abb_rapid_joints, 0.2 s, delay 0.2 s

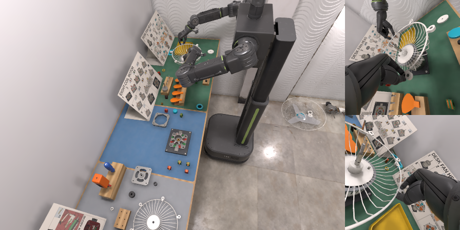R joints 20 63 -34 95 74 -40 -18, 517 -341 160, 9 3 -100, 85 52 9, 2, tips 14 29 104, 14 48 105, 6 38 53, -8 36 47, -18 35 43. L joints 64 11 -100 101 30 -55 49, 411 -128 149, 9 2 -100, -55 83 -3, 0, tips 8 -39 103, 15 -41 105, 5 -38 53, -9 -36 47, -18 -35 43. Torso joints 861. Base. Camera 158 982 1127, 22 -53 -82, -96 -25 -9
T_ROB_R: MoveAbsJ [19.7,63.2,-34.0,95.0,74.4,-39.9,-17.8], vmax, fine, tool0;
T_ROB_R: g_MoveTo 1.5;
T_ROB_R: Set_thumb [13.7,29.1,103.6];
T_ROB_R: Set_index [14.1,48.1,105.1];
T_ROB_R: Set_middle [5.5,38.2,52.7];
T_ROB_R: Set_ring [-8.1,36.1,47.1];
T_ROB_R: Set_little [-18.2,35.0,43.0];
T_ROB_L: MoveAbsJ [64.5,11.5,-100.3,100.7,30.1,-54.8,48.6], vmax, fine, tool0;
T_ROB_L: g_MoveTo 0.0;
T_ROB_L: Set_thumb [7.8,-38.7,103.5];
T_ROB_L: Set_index [14.9,-41.0,104.7];
T_ROB_L: Set_middle [5.3,-37.8,52.8];
T_ROB_L: Set_ring [-8.8,-35.7,46.8];
T_ROB_L: Set_little [-18.4,-35.2,42.6];
Set_torso [861.4];
Set_base [0.0,0.0,0.0];

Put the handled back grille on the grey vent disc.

T_ROB_R: MoveAbsJ [19.9,63.1,-34.0,94.8,75.2,-40.1,-18.8], vmax, fine, tool0;
T_ROB_R: g_MoveTo 3.0;
T_ROB_R: Set_thumb [13.4,27.3,103.7];
T_ROB_R: Set_index [13.8,50.0,105.0];
T_ROB_R: Set_ring [-8.2,36.2,46.8];
T_ROB_R: Set_little [-18.0,35.0,43.0];
T_ROB_L: Set_thumb [7.8,-37.7,103.5];
T_ROB_L: Set_index [14.8,-42.7,105.1];
T_ROB_L: Set_ring [-9.0,-35.9,46.5];
T_ROB_L: Set_little [-18.0,-35.1,42.9];
Set_base [0.0,-0.1,0.0];
